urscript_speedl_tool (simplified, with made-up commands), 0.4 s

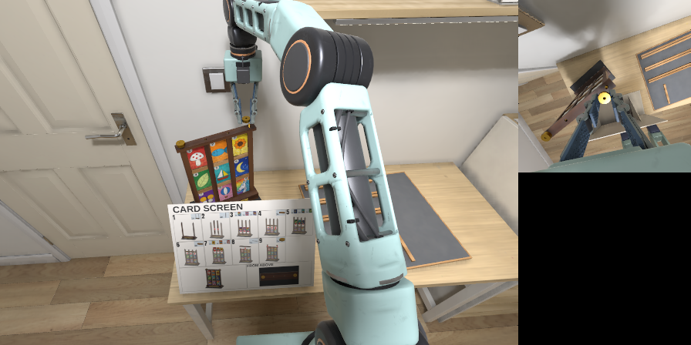R -40 429 651, 0 100 0, 100 0 1, 25. Base. Camera 830, 0 72 69, 100 0 0

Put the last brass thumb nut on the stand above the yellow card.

speedl(in_tool([0.023, 0.016, 0.015, 0.00, 0.00, 0.00]), a=5)
rq_move(255)
set_base([0.000, 0.000, 0.000])
